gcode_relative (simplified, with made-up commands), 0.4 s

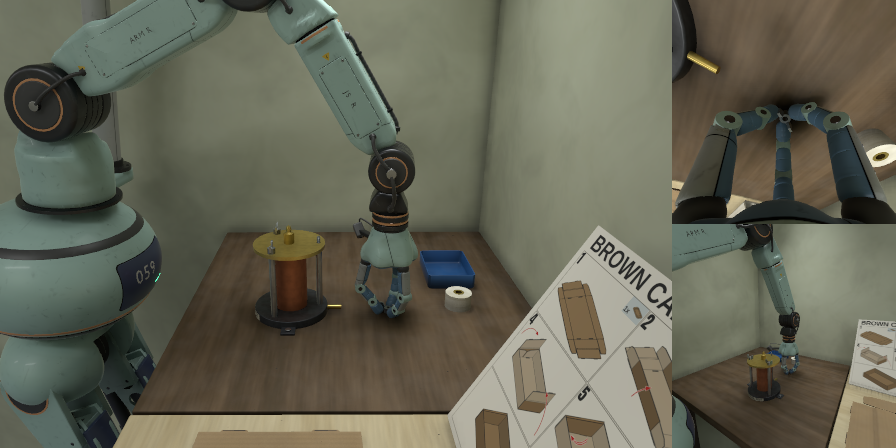R 528 17 814, 0 1 -100, 98 17 0, 13, tips 0 -15 146, 13 7 146, -12 6 146. Camera 553 -808 1274, -13 93 -35, 99 14 0

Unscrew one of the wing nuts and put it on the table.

G91 G1 X-0.1 Y0.0 Z1.7 A0.0 B0.0 C0.0 S21.1
M100 (thumb) 0.0 -1.1 0.0
M100 (index) 1.0 0.7 -0.1
M100 (middle) -1.4 0.6 -0.3
